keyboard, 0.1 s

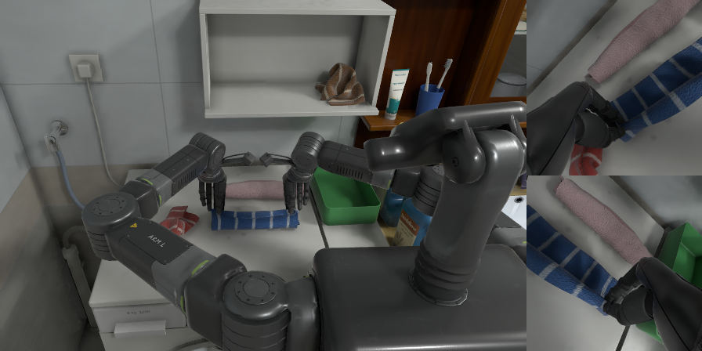R 99 713 857, 1 96 -27, -13 27 95, 0, tips 16 36 125, 20 50 125, 4 52 126, -13 47 122, -28 49 110. L -100 714 849, 2 96 -28, 0 -28 -96, 1, tips 16 -37 125, 21 -53 126, 5 -52 126, -12 -47 122, -27 -49 109. Base. Camera 786, 2 58 82, 100 -3 0

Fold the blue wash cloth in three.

R> f3 w6 k1 x1 L> a1 f3 w6 k2 x1
